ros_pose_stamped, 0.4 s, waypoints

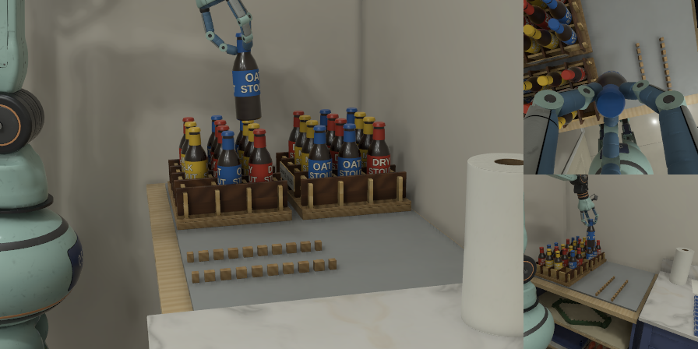R 452 -67 398, 38 -8 -92, -64 -74 -20, 21, tips 0 -19 146, 16 9 146, -15 9 146. Base. Camera 226 -1505 511, 17 95 -25, 98 -18 -3
pose: {position: {x: 0.4517, y: -0.0668, z: 0.3982}, orientation: {x: -0.912, y: 0.359, z: -0.197, w: 0.032}}
gripper: {position: 0.0211}
thumb: {thumb_x: 0.0000, thumb_y: -0.0186, thumb_z: 0.1463}
index: {index_x: 0.0165, index_y: 0.0095, index_z: 0.1462}
middle: {middle_x: -0.0154, middle_y: 0.0092, middle_z: 0.1459}
base: {forward: 0.0000, left: 0.0000, turn_left: 0.000}

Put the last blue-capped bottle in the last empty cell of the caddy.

pose: {position: {x: 0.3846, y: 0.0207, z: 0.4305}, orientation: {x: -0.926, y: 0.328, z: -0.184, w: 0.045}}
gripper: {position: 0.0062}
thumb: {thumb_x: 0.0000, thumb_y: 0.0075, thumb_z: 0.1313}
index: {index_x: -0.0115, index_y: -0.0125, index_z: 0.1242}
middle: {middle_x: 0.0116, middle_y: -0.0069, middle_z: 0.1269}
base: {forward: 0.0000, left: -0.0002, turn_left: 0.000}
